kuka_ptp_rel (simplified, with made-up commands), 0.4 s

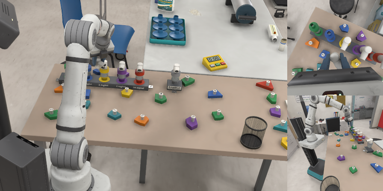R joints -24 22 95 17 46 -46, 589 285 177, 19 31 -93, 86 -51 0, 31. Torso joints 555. Base. Camera -646 -695 1109, 70 41 -58, 54 -84 5

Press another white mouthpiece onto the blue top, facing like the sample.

PTP_REL {A1 -9.73, A2 6.67, A3 -9.50, A4 -19.07, A5 -1.94, A6 50.53}
GRIP(15.5)
